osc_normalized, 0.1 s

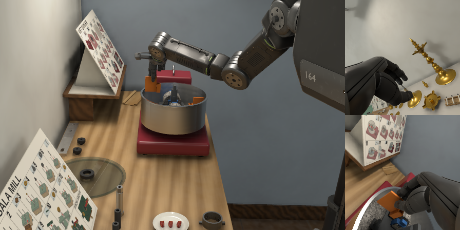R 192 -794 258, -4 -14 -99, -31 -94 15, 0, tips 13 33 105, 21 44 106, 5 44 105, -9 36 47, -18 35 43. L 501 309 304, 57 0 -82, -82 0 -57, 22, tips 12 -22 104, 18 -57 106, 3 -57 106, -11 -58 102, -23 -59 92. Base. Camera 801 633 795, -40 -82 -40, -91 42 5

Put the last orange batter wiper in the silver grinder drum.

[0.001, 0.003, -0.043, 0.000, 0.000, 0.000, 1.00, 0.000, 0.000, 0.000, 0.000, 0.000, 0.000, 0.000, 0.000, 0.000, 0.000, 0.000, 0.000, 0.000, 0.000, 0.000, 0.000, 0.000, 0.000, 0.000, 0.000, 0.000, 0.44, 0.000, 0.000, 0.000, 0.000, 0.000, 0.000, 0.000, 0.000, 0.000, 0.000, 0.000, 0.000, 0.000, 0.000, 0.000, 0.000, 0.000, 0.000]
